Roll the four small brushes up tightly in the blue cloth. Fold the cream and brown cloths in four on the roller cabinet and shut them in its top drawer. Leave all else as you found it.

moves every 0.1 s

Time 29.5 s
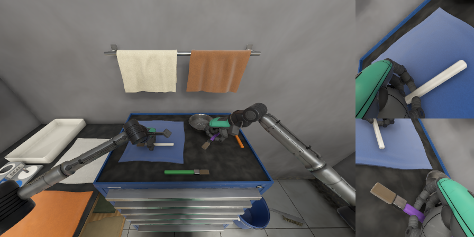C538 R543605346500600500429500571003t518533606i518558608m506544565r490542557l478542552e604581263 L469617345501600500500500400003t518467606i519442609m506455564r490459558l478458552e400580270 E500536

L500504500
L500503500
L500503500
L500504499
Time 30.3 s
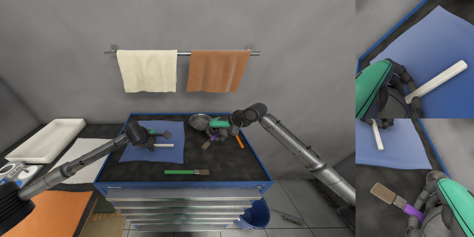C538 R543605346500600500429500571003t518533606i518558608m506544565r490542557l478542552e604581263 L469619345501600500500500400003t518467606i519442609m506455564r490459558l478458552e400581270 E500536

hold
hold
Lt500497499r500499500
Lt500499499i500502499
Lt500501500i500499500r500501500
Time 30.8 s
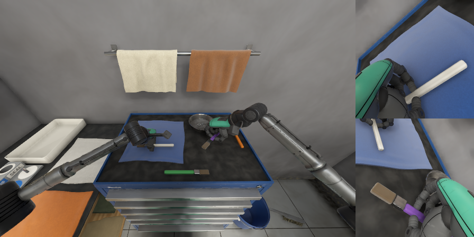C538 R543605346500600500429500571003t518533606i518558608m506544565r490542557l478542552e604581263 L469619345501600500500500400003t518467606i519442609m506455564r490458558l478458552e400581270 E500536

L500500500r500501500
Lt500502500i500498500
Lt500503500i500498500
Lt500506500i500494499m500500501r500500501l500500501
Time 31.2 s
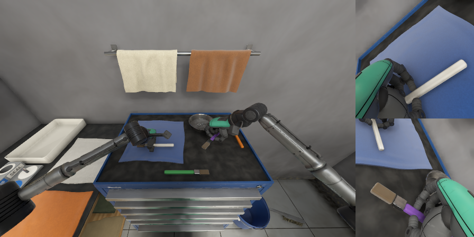C538 R543605346500600500429500571003t518533606i518558608m506544565r490542557l478542552e604581263 L469619345501600500500500400007t518470606i519439609m506455564r490459558l478458552e400581270 E500536

Lt499506501i499493499m500501505r500500502l500500503
Lt500502500m500500506r500499504l501502505
Lt500499500m500500506r500500504l500501503
Lm500500505r500500504l500501502
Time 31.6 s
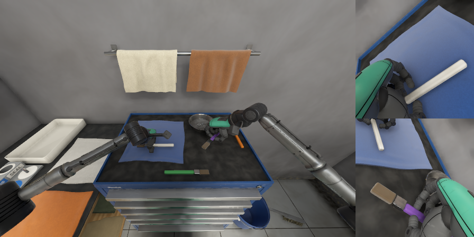C538 R543605346500600500429500571003t518533606i518558608m506544565r490542557l478542552e604581263 L469619345501600500500500400014t518473607i518433608m506456571r490459562l478460556e400581270 E500536

Lm500501504l500500502
Lr500500502
Lr500500502
Lt499500500l500500501
Lr500501501l500501501
Lr500501501
hold
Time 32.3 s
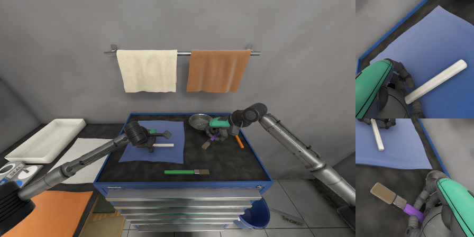C538 R543605346500600500429500571003t518533606i518558608m506544565r490542557l478542552e604581263 L469619345501600500500500400013t517472607i518433608m506457574r490460566l478461559e400581270 E500536

L500497500t500502500i499499500l501500501
L501491499500501501500
L503486498
L507484495t500501500
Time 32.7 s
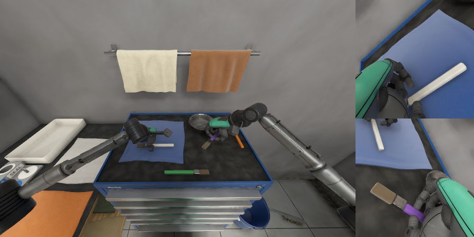C538 R543605346500600500429500571003t518533606i518558608m506544565r490542557l478542552e604581263 L469615345500600501500501400015t517474607i517432608m506457574r490460566l479461560e400580271 E500536

L512485490
L519486484
L525489479
L530492476
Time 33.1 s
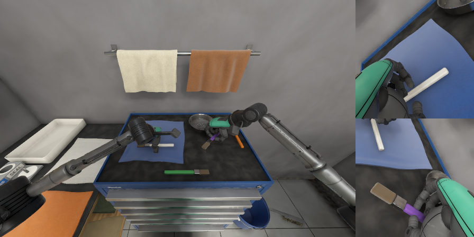C538 R543605346500600500429500571003t518533606i518558608m506544565r490542557l478542552e604581263 L478610338500600501500501400015t517474607i517432608m506457574r490460566l479461560e403581273 E500536

L532496475
L533500473499500500500
L533502472e522509508
L533503472
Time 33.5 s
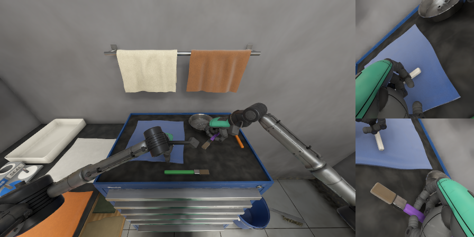C538 R543605346500600500429500571003t518533606i518558608m506544565r490542557l478542552e604581263 L491610327500600500500500400015t517474607i517432608m506457574r490460566l479461560e411585276 E500536

L533503473
L533504472
L533504472
L533504472
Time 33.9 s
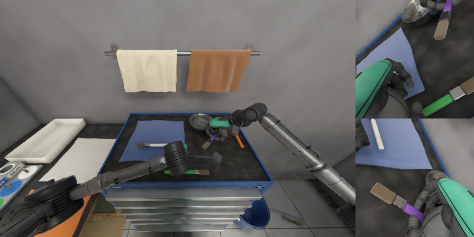C538 R543605346500600500429500571003t518533606i518558608m506544565r490542557l478542552e604581263 L504612316500600500500500400015t517474607i517432608m506457574r490460566l479461560e422589278 E500536

L527503477
L515502487
hold
hold
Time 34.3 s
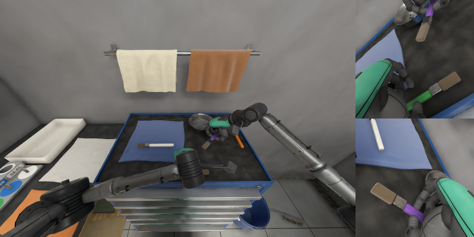C538 R543605346500600500429500571003t518533606i518558608m506544565r490542557l478542552e604581263 L510612312500600500500500400015t517474607i517432608m506457574r490460566l479461560e429592278 E500536

hold
L500501500
L500506500
L500513500
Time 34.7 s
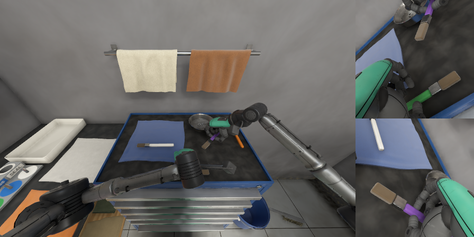C538 R543605346500600500429500571003t518533606i518558608m506544565r490542557l478542552e604581263 L510614312500600500500500400015t517474607i517432608m506457574r490460566l479461560e429592278 E500536

L500518500
L500518500
L500512500
L500506500
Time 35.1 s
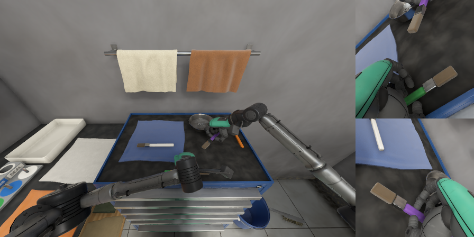C538 R543605346500600500429500571003t518533606i518558608m506544565r490542557l478542552e604581263 L510619312500600500500500400015t517474606i517432608m506457574r490460566l479461560e428593276 E500536

L500504499
L499502500
L499501500
hold
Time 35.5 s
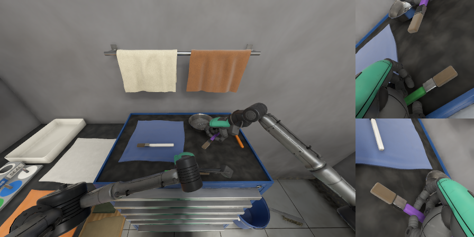C538 R543605346500600500429500571003t518533606i518558608m506544565r490542557l478542552e604581263 L510619312500600499500499400015t517474606i517432608m506457574r490460566l479461560e428593276 E500536

Lt500501500
L500500499
hold
hold
Lt500501501
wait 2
Lt501496500i501506499
hold
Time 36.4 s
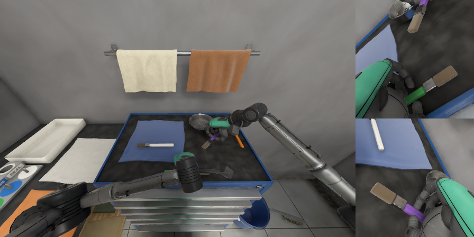C538 R543605346500600500429500571003t518533606i518558608m506544565r490542557l478542552e604581263 L510619312500600500500500400013t517473606i517435608m506457574r490460566l479461560e428593276 E500536

L500501500i501505500
Lt500497500i500505500
Li500505500
Lt500497500i501505500
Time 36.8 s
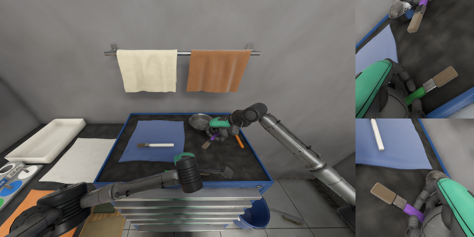C538 R543605346500600500429500571003t518533606i518558608m506544565r490542557l478542552e604581263 L510619312500600500500500400006t518470607i518441608m506457574r490460566l479461560e428593276 E500536

Lt500496500i501505500
Lt500496500i501505500
Lt500500499i500501499
Lt500498498i500503498m500500499r500500498l500500498
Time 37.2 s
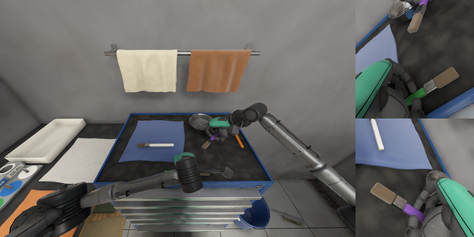C538 R543605346500600500429500571003t518533606i518558608m506544565r490542557l478542552e604581263 L510619312500600500500500400004t517469607i519443608m506457574r490460566l479461560e428593276 E500536

Lt500497498i500503497m500500497r500500497
Lt501496498i501504498l500500497
L500501500m500500497r500500497
Lm500500497r500500497l501500498
Lm500500497r500500497l501499498
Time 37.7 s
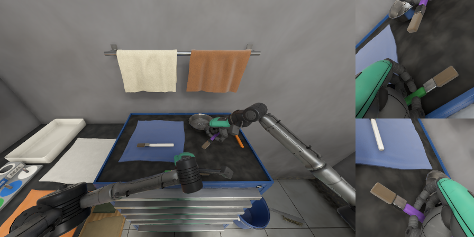C538 R543605346500600500429500571003t518533606i518558608m506544565r490542557l478542552e604581263 L510619312500600500500500400003t518467606i519442608m506457570r490460562l479461556e428593276 E500536

Lm500500497r500500497l500499498
hold
Lm500500497r500499498l500500498
hold
hold
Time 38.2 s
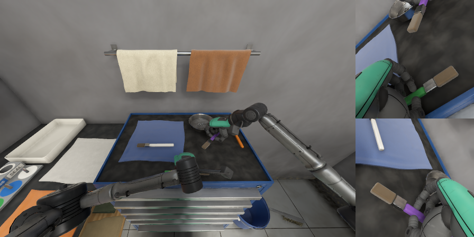C538 R543605346500600500429500571003t518533606i518558608m506544565r490542557l478542552e604581263 L510619312500600500500500400002t518467606i519442608m506457565r491459558l479460553e428593276 E500536

L500497500t499498499m500499499r499499499l500499499
L500493500
L500491500
L499491500
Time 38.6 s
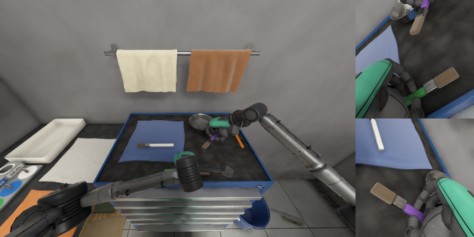C538 R543605346500600500429500571003t518533606i518558608m506544565r490542557l478542552e604581263 L510617312500600500500500400003t518467607i519442608m506456564r490459558l478459552e428593276 E500536

L498490502
L496489505
L491489510500499500500
L485489516
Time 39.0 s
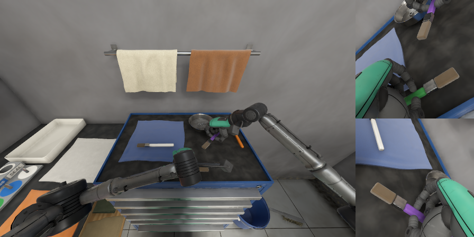C538 R543605346500600500429500571003t518533606i518558608m506544565r490542557l478542552e604581263 L508613314500600500500500400003t518467607i519442608m506456564r490459558l478459552e427592277 E500536

L481489520
L478490523
L475492525
L473495527
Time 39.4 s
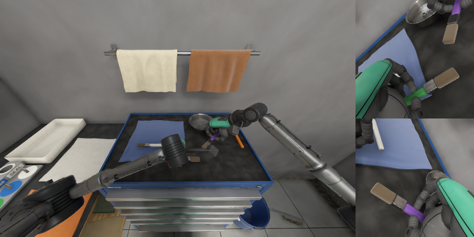C538 R543605346500600500429500571003t518533606i518558608m506544565r490542557l478542552e604581263 L499610323500600500500500400003t518467607i519442608m506456564r490459558l478459552e421589278 E500536

L472497529e477489499
L471499530e477488498
L469500531
L470501530
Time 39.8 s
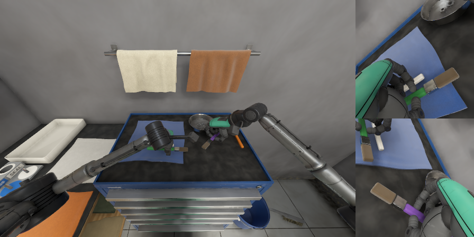C538 R543605346500600500429500571003t518533606i518558608m506544565r490542557l478542552e604581263 L488609335500600500500500400003t518467607i519442608m506456564r490459558l478459552e412585277 E500536

L471502528
L473502526
L478504522
L483506518
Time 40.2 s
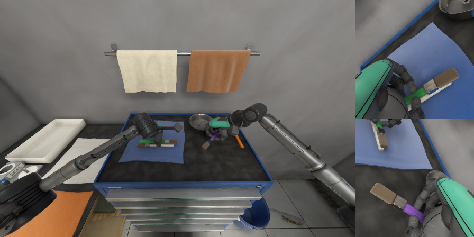C538 R543605346500600500429500571003t518533606i518558608m506544565r490542557l478542552e604581263 L477610345500600499500499400003t518467607i519442608m506456564r490459558l478459552e407582275 E500536

L487508514
L490508511
L494505506
hold
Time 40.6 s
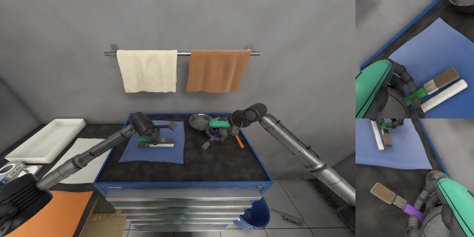C538 R543605346500600500429500571003t518533606i518558608m506544565r490542557l478542552e604581263 L473613350500600499500499400003t518467607i519442608m506456564r490458558l478459552e406582275 E500536

L500500500
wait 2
L501501500
L501502500
L501504500
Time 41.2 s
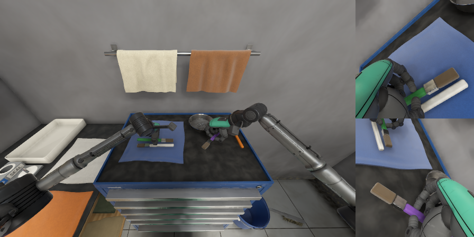C538 R543605346500600500429500571003t518533606i518558608m506544565r490542557l478542552e604581263 L473614350500600500500500400003t518467607i519442608m506456564r490459558l478459552e406582275 E500536

L501504500501499500500
L501505501
L501504501500499500500
L501503501
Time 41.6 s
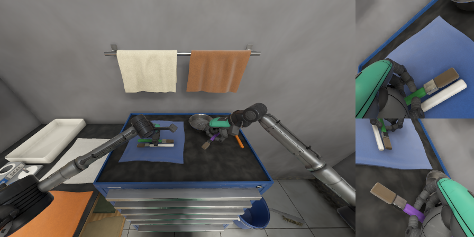C538 R543605346500600500429500571003t518533606i518558608m506544565r490542557l478542552e604581263 L473616350500600500501500400003t518467607i519442608m506456564r490458558l478459552e406583274 E500536

hold
L500500500
Lt501498499i501506497r500499500
hold
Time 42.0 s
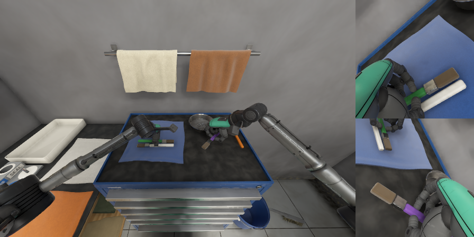C538 R543605346500600500429500571003t518533606i518558608m506544565r490542557l478542552e604581263 L473616351500600500502500400003t518467607i519442608m506456564r490458558l478459552e407583274 E500536

Lt500499499i500504498
Lt500499499i500501499
Lt499500500i500499500r500501500
Lt499501500i500498500
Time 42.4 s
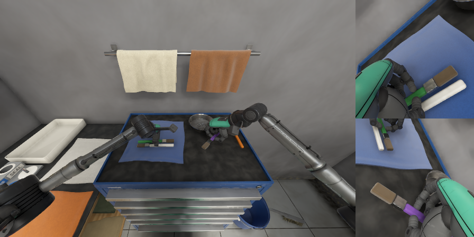C538 R543605346500600500429500571003t518533606i518558608m506544565r490542557l478542552e604581263 L473616351500600500502500400003t518467607i519442608m506456564r490458558l478459552e407583274 E500536

Lt499503500i500498500
Lt500504500i500494500m500500502r500500501l500501501
Lt500505501i499493500m500501505r500500502
Lt500502500m500500506r500501506l501503503
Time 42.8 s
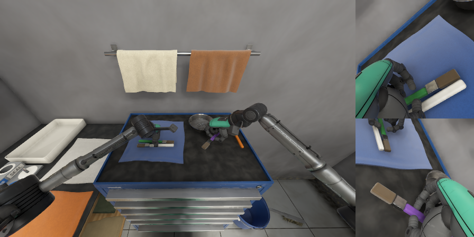C538 R543605346500600500429500571003t518533606i518558608m506544565r490542557l478542552e604581263 L473616351500600500502500400010t517471607i519437608m506456566r490459559l478459553e407583274 E500536

Li499498500m500500506l501502503
Lm500500505r500501504l501502503
Lr500500502l500500502
Lm500500502r500500502l500500502
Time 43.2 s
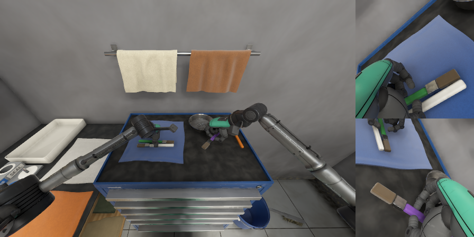C538 R543605346500600500429500571003t518533606i518558608m506544565r490542557l478542552e604581263 L473616351500600500502500400011t517472607i518434608m506457573r490460564l479462557e407583274 E500536

Lr500500502
Ll500500501
Ll500499501
hold
Ll500499501
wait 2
R499499500 L500496500
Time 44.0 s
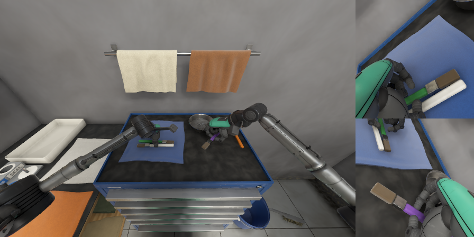C538 R543605346500600500429500571003t518533606i518558608m506544565r490542557l478542552e604581263 L473616351500600500502500400011t517472607i518434608m506456574r490460566l478461559e407583274 E500536

R498499500500501500500 L499492500
R497499500 L499490500
R495500500500502500500 L499490499
R490499499500504500500 L498490499
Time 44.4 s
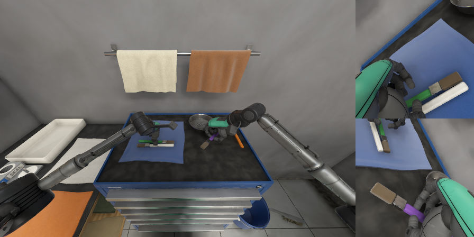C538 R541605346500600500431500572003t518533606i518558608m506544565r490542557l478542552e604581263 L473612350500600500502500400011t517472607i518434608m506456574r490460566l478461559e406582275 E500536

R484499499500507500500 L495490498
R476499499500511500500 L490490497
R469500499500515500500 L484490495
R464499499501517500500 L478490493e480491491
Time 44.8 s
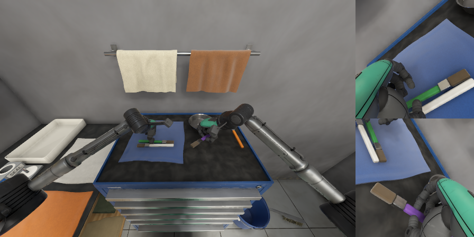C538 R531605345500600500444500583003t518533606i518558608m506544565r490542557l478542552e599584266 L468608349500600500502500400011t517472607i518434608m506456574r490460566l478461559e403580274 E500536

R462499499501517500500 L475491491500501500500
R462499499500517500500 L473490491
R462499499500518500500 L472490491
R461501499500517500500 L472491491
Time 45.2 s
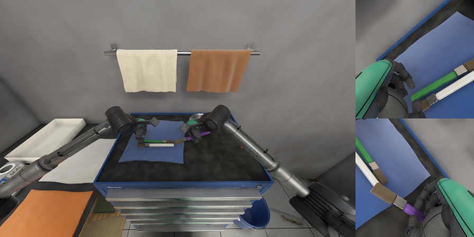C538 R516605345500600500466500594003t518533606i518558608m506544565r490542557l478542552e587589272 L457604345500600501501501400011t517472607i518434608m506456574r490460566l478461559e394576268 E500536

R461501499501515500500 L473491491
R460502499501513500500 L474491491500501500500
R460502499500511500500 L475492491
R459503499500509500500 L477493490
